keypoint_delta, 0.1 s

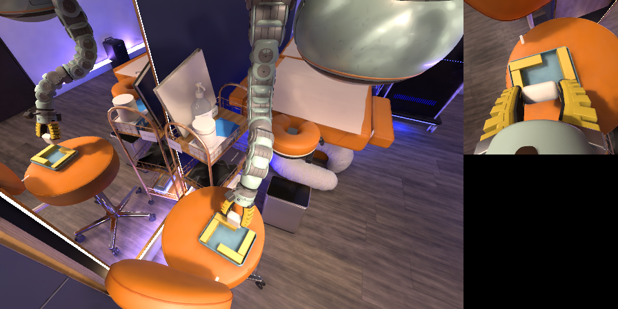R 13 648 335, -32 85 -42, -80 -1 60, 52. Camera 1389, 0 72 69, 100 0 0

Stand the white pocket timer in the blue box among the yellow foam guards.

R484519486497500506511500490
